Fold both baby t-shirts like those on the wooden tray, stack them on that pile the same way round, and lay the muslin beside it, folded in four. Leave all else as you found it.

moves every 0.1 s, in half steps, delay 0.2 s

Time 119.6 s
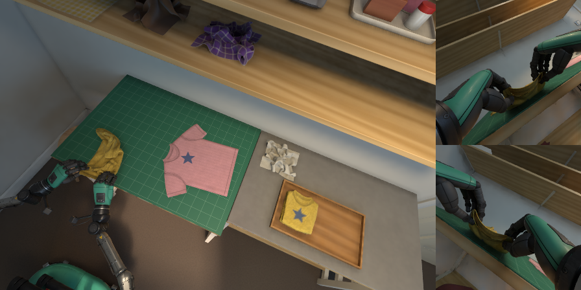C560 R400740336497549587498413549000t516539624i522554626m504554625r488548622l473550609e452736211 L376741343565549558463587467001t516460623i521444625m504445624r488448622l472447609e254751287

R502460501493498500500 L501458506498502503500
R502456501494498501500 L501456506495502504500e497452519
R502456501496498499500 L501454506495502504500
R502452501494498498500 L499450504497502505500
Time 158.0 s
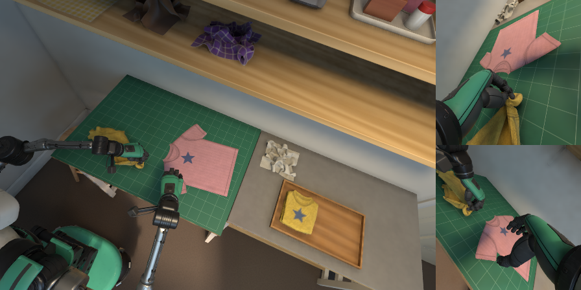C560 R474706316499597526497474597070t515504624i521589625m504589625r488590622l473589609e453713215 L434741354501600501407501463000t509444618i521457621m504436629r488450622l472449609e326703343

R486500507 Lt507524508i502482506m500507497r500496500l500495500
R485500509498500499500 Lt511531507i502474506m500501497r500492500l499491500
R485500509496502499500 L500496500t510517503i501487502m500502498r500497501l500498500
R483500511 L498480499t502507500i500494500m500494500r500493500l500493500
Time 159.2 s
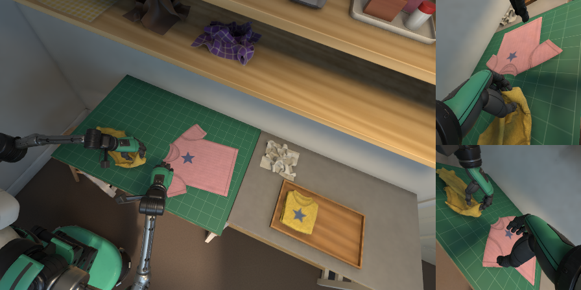C560 R465707322500598520500480598070t515504624i521589625m504589625r488590622l473589609e454710219 L430729355501600501408502462032t515477624i521430625m504430625r488429622l472427610e324695343

R480502513497502501500 L422474509501484498500t500502500i500498500m500499500r500498500l500498500
R480500513497502501500 L408476509501482498500t500507500i500493500m500494500r500493500l500493500e415480528
R480500513496502499500 L401478510501480498500t500509500i500491500m500491500r500491500l501494500e407478523
R480500513 L395480511501478498500r500492500e405482517
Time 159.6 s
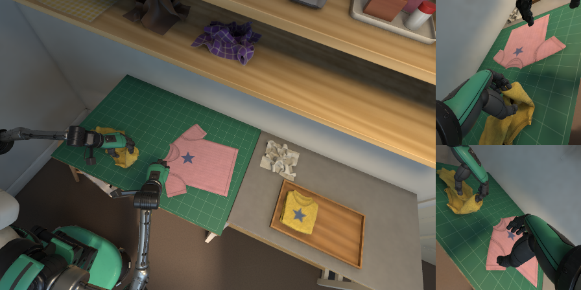C560 R460708325500599517501483598070t515504624i521589625m504589625r488590622l473589609e455708221 L417723357503600502411503454043t515482624i521425625m504424625r488424622l472422610e311692349

R480500513497502501500 L393478511500478500500m500495500l500495499e407488511
R479502510496502499500 L395480511500480500500e411490504
R481502511 L401482512500482500500e416496500
R483502511497502501500 L409482515500484500500e424498496
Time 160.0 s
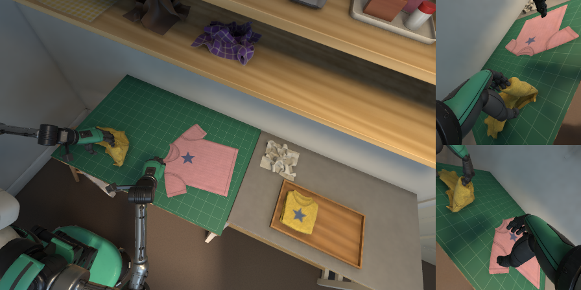C560 R456708328500599515503485599070t515504624i521589625m504589625r488590622l473589609e456707224 L396718359505600504419506441060t515490624i521416625m504416625r487415622l473415610e290688353

R483500511497502501500 L415480517502484501500e432496491
R483502511 L424480515502486501500e436498489
R485502509497502501500 L426482514500488500500
R486502510 L433484516500488500500
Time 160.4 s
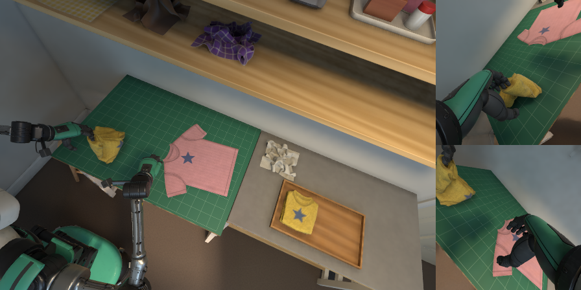C560 R453709330501599512504488599070t515504624i521589625m504589625r488590622l473589609e456705227 L377715363505600505428508431060t515491624i521416625m504416625r487415622l472413609e273688352

R486500510498500499500 L435484515500488500500
R487500508498500499500 L442486512500490500500
R488500504497502501500e498488506 L446488513502492501500
R490500505 L454490513501494503500
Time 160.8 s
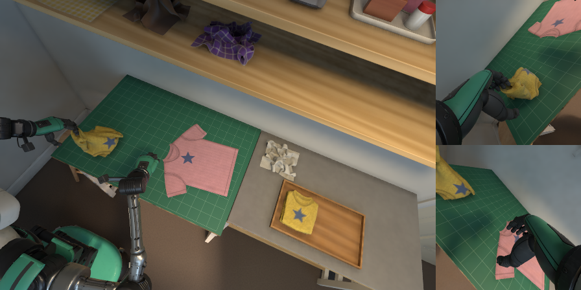C560 R450710332501599510505490599070t515504624i521589625m504589625r488590622l473589609e456704229 L362711366506600506434509425060t515491624i521416625m504416625r487415622l472413609e261689350

R491500506498500499500 L460492510499494502500
R495502504 L478496505
hold
L500498500
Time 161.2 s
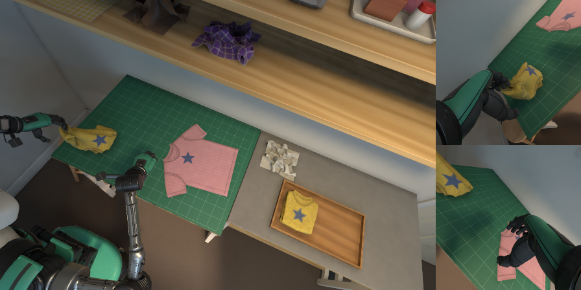C560 R447710334501600509505491599070t515504624i521589625m504589625r488590622l473589609e456702230 L352709368505600507438508422060t515491624i521416625m504416625r487415622l472413609e253691347

hold
hold
hold
R499500502
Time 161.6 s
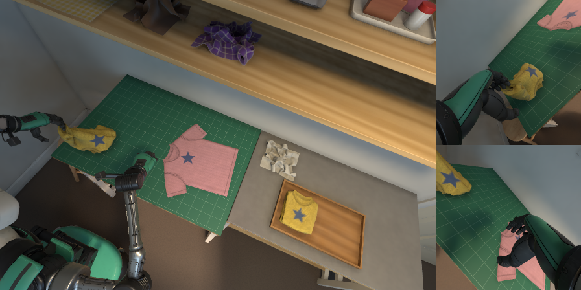C560 R447710334501600508505492600070t515504624i521589625m504589625r488590622l473589609e456702231 L351709369505600507439508421060t515491624i521416625m504416625r487415622l472413609e252691347

hold
R499500502
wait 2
R500498500
L501500498
R502500497 L511500498
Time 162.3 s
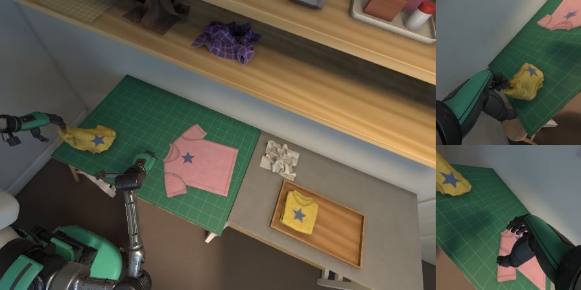C560 R447710334501600508505492600070t515504624i521589625m504589625r488590622l473589609e456702231 L351709369505600507439508421060t515491624i521416625m504416625r487415622l472413609e252691347

R504502493500498500500 L524500496500502500500
R507502493500496500500 L534498496500504500500
R508502491500496500500 L539498495500506500500e529486507
R508502491500496500500 L542500494500506500500
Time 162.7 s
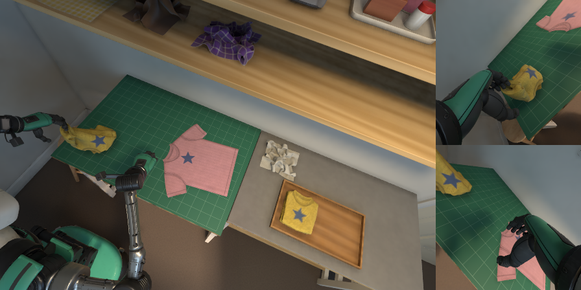C560 R448710334501600508504492600070t515504624i521589625m504589625r488590622l473589609e456702231 L354709368505600507438508422060t515491624i521416625m504416625r487415622l472413609e255690348

R509502489500494500500 L543500492500506500500
R509502489500494500500 L548500493500506500500
R510502488500494500500 L550498492500508500500
R513502487500494500500 L553500492498508499500
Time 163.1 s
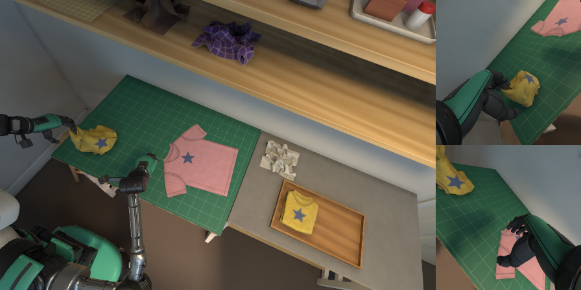C560 R450711332501600508500492600070t515504624i521589625m504589625r488590622l473589609e456704229 L363709367505600506434508425060t515491624i521416625m504416625r487415622l472413609e262688349

R513504487502494501500 L553500492498508499500
R513504487500494500500 L556500491499508502500e553488503
R514502485500494500500 L559500490499508502500e552486500
R513502484499492502500 L559500490500508500500
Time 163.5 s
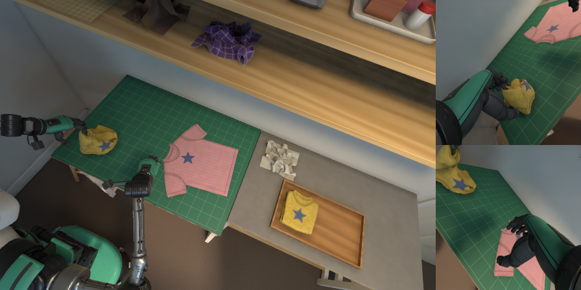C560 R452712329500600509496491600070t515504624i521589625m504589625r488590622l473589609e456705227 L375709365505600505430506429060t515491624i521416625m504416625r487415622l472413609e272687351

R513502484499492502500 L559502490500508500500
R513504484500492500500 L560506489500510500500
R514504485500494500500 L560512489499510502500
R514504485500494500500 L560518489499510502500
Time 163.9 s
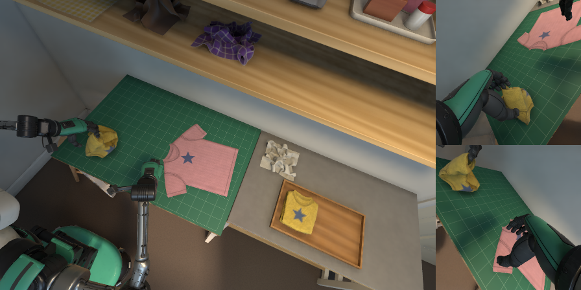C560 R455712326499600509491491599070t515504624i521589625m504589625r488590622l473589609e456707225 L387710363503600504426505433060t515491624i521416625m504416625r487415622l472413609e283685352

R514504485500492500500 L560526489497508501500
R514504485500492500500 L560532489497508501500e551510495
R514504485500492500500 L557536489499510502500e552510493
R513504484500492500500 L553536489499510502500e548512493
